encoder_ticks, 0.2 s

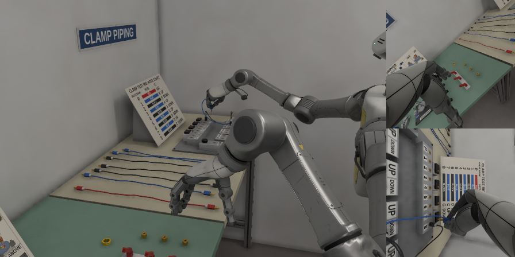R joints 50 49 -4 61 -129 61 114, 836 -480 996, 49 -49 -72, 71 71 0, 0, tips 17 40 133, 17 62 135, 7 49 68, -11 47 60. L joints -12 70 48 135 81 -97 27, 403 528 1052, 0 0 -100, -100 0 0, 104, tips 9 10 133, 25 -112 135, 7 -113 135, -11 -113 131. Torso joints 650. Base. Camera 120 1146 1469, 43 -85 -32, -89 -45 -1
2620,2604,2003,2744,575,2746,3349,0,17,40,133,17,62,135,7,49,68,-11,47,60,1913,2842,2592,3584,2969,950,2353,104,9,10,133,25,-112,135,7,-113,135,-11,-113,131,650,0,0,2048

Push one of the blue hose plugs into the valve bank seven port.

2643,2569,1994,2661,567,2686,3303,0,22,74,117,24,28,117,7,49,67,-11,47,60,1912,2842,2593,3585,2970,949,2354,104,9,10,133,25,-112,135,7,-113,135,-11,-113,131,650,0,0,2048
